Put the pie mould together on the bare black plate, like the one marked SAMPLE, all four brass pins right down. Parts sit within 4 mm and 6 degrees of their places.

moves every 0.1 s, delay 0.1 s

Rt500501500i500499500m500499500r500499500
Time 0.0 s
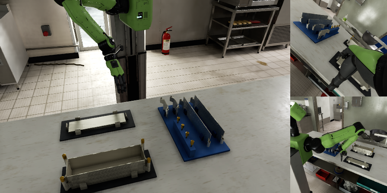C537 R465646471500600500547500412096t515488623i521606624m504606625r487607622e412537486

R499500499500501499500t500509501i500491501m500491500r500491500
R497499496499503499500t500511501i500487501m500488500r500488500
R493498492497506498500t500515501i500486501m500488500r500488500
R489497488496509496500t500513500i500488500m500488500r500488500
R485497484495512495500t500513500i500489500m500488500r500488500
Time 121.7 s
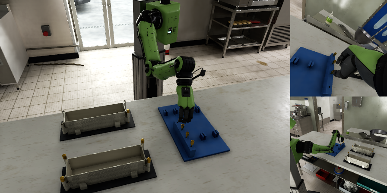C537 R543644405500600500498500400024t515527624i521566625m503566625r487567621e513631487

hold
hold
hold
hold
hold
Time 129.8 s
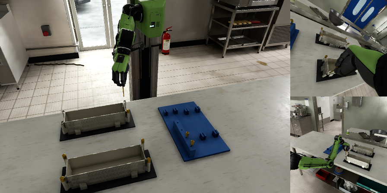C537 R473632451499600498471498404006t516535624i521555625m504556626r487551622e462632529

R503512499
R501512499
R501512500500500500500
R500512500
R500513500
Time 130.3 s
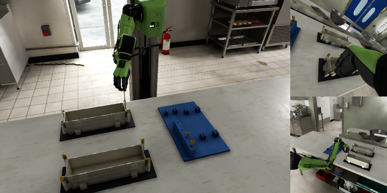C537 R474639451498600497472497404006t516535624i521555625m504556626r487551622e462635532

R500513500
R501512501
R501512501
R500513500
R500513500
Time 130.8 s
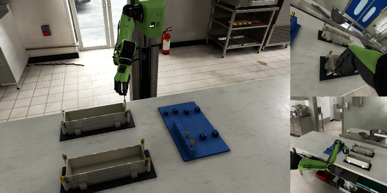C537 R474646451498600497472497404006t516535624i521555625m504556626r487551622e461639534

R500514500
R500515500
R500514500
R501511501
R501508501
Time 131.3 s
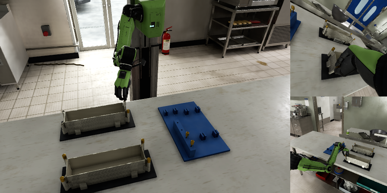C537 R474653451498600497472497404005t516535624i521555625m504556626r487551622e460642537

R500505500t499505499m500496498
R500503500t499506498m500495497
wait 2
Rt499503499i500499500m500498499
Rt500500501i500499500m500500501
Rt500498500i500502500m500501500r500502500
Rt500497500i500503500m500503500r500503500
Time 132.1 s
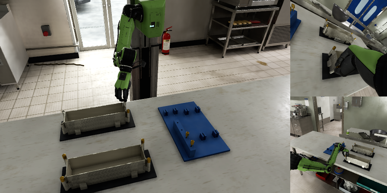C537 R474654451498600497472497404007t516535625i521556625m503557626r487551622e460642537

Rt500496500i500504500m500504500r500505500
Rt500493500i500509500m500509500r500508499
Rr500512500
Rt499496500
R500499500m501502500r500507501
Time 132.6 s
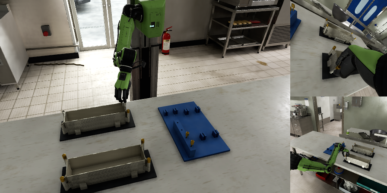C537 R474654451498600497472497404022t516528625i521565625m503565625r487562621e460643537

hold
hold
R500499500
R500497500t500501500
R500493500
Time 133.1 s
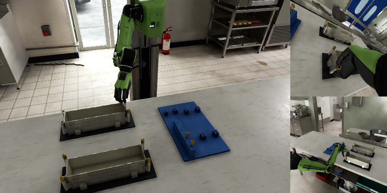C537 R474654451498600497472497404025t515527625i521566625m504567625r487566622e460642537

R500488500
R500484500
R499482497500501500500
R497483492501502499500
R494487486
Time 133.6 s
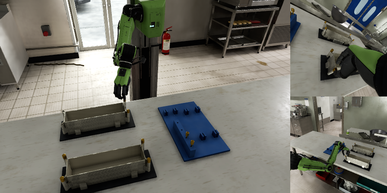C537 R473647450499600497471497404024t515527625i521566625m504567625r487566622e461638533

R492494483502502499500
R493498485
R495499490501501499500
R497500496500501500500
hold
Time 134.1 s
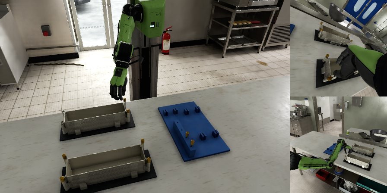C537 R470644443500600500468500405024t515528625i521566625m504567625r487566622e462632529

R499500500
hold
hold
hold
B501500501
B507500505
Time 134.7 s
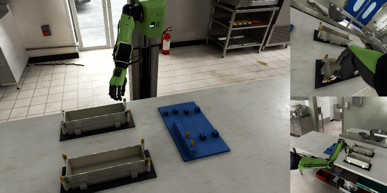C537 R470644443500600500468500405024t515528625i521566625m504567625r487566622e462632529

B519500513
B533500519
B546500522
R502502496 B555501529
R502501498 B560501535
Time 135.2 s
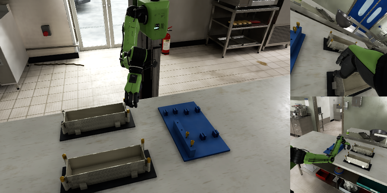C537 R497644423500600499478500403024t515528625i521566625m504567625r487566622e481632508

R503500500500500500500 B561501537
B560501537
B555501536
B547500530
B535500523
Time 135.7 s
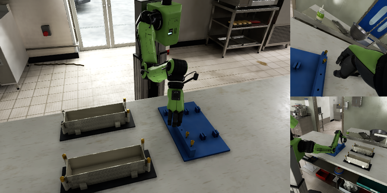C537 R540645396500600500491500400024t515528625i521566625m504567625r487566622e511632479

B522499515
R497497503
hold
hold
hold
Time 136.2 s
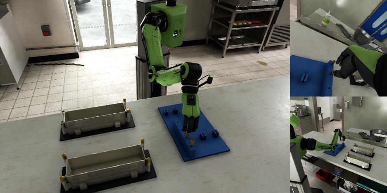C537 R546644393500600499493499400024t515528625i521566625m504567625r487566622e517632474

hold
hold
hold
hold
hold
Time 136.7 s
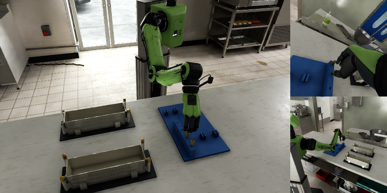C537 R547644393500600499494500400024t515528625i521566625m504567625r487566622e517632474

hold
B500500500
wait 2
R499504501500501500500t500503499m500499500r500499500
R497509501t501508498i500498499m500498499
R496514502501502500500t500502499i500501500m500499500
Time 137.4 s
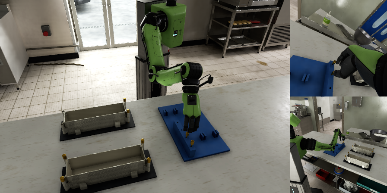C537 R547645393500600500493500400022t515529624i521566625m504566625r487566622e516633475

R495516502t500504499i500499500m500499500r500499500
R497517502500501500500t500505499i500498500m500499500
R498515501
R500512501i500497499m500499499
R500509500t499493502i500501501m500500501
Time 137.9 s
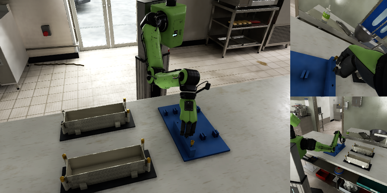C537 R545653394500600500491500400012t516537623i521563624m504564625r487565622e514637477

Rt499491502m500500501
R500502500
Rt500497500
hold
Rt500505500i500495500m500495500r500495500
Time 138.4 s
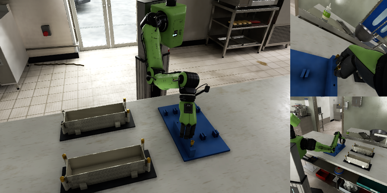C537 R545655394500600500491500400021t515529624i521565626m504564626r487565622e514637477

Rm500494500
Ri500494500m500494500r500494500
Rt500505500i500494500m500494500r500494500
Rt500504500i500494500m500494500r500494500
Rt500502500i500494500m500494500r500494500
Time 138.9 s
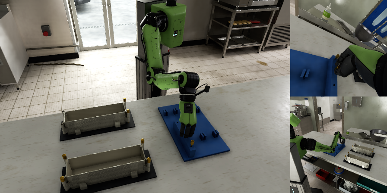C537 R545655394500600500491500400008t515534625i521557626m504557626r487556622e514637477

Rm500498499r500493500
Rt501507498i499497498m500498498
Rt501512496i499496497m500497497
Rt501510497i499498498m500497498
Rt500507498i500497499m500497499
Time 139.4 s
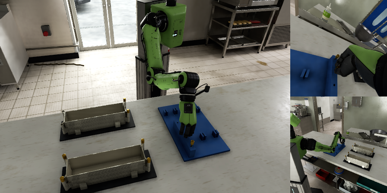C537 R545655394500600500491500400005t515535624i521556625m504556626r487549622e514637477

R500499500
R500497500
R500493500
R500489500
R500483500
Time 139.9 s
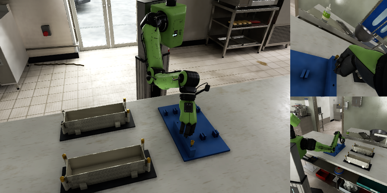C537 R545653394500600500491500400006t515535624i521556626m504556626r487549622e515636477

R500478500
R500475501
R500475501
R500471499500499500500
R497467498
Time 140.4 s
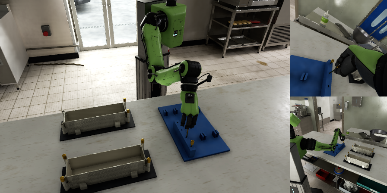C537 R545640394500600500492500400006t515535624i521556626m504556626r487549622e516630473

R488467493500502500500
R479471488500504500500
R474482485499505500500
R475492486499506500500
R481498491499505500500
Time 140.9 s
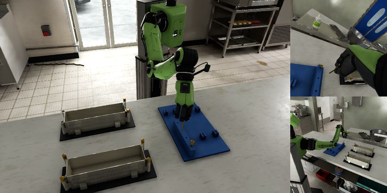C537 R535628388500600499484499401006t515535624i521556626m504556626r487549622e514621468

R488500495
R495501498499501501500
R498500500
hold
hold
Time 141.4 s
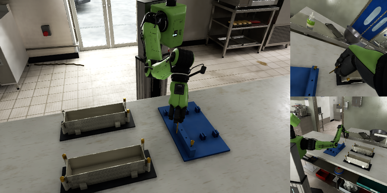C537 R532628386499600498482498402006t515535624i521556626m504556626r487549622e512620468

hold
Rt499506499m500496498 B500500494
B501500483
B502500470
R498500499 B502500458
B502500448
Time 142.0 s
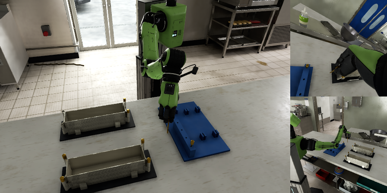C537 R516628386499600498474498403006t514535625i521555626m503556626r487549622e503620469

R499499500 B503500439
B503500432
B503500427
B504500423
R499499501500501500500 B504500421
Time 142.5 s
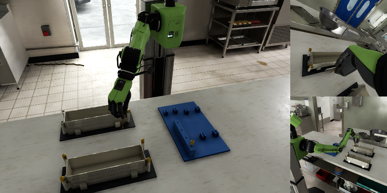C537 R467628395499600498451498413006t514535625i521555626m503556626r487549622e475620478

B504500421
B503500425
R501499501500500500500 B503500429
B503500435
R501500500 B503500442
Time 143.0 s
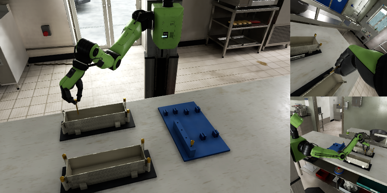C537 R419627418499600499429498430006t514535625i521555626m503556626r487549622e449620496

B503500452
R501500500 B502500463
B501500475
R502500499 B500500487
R502500499
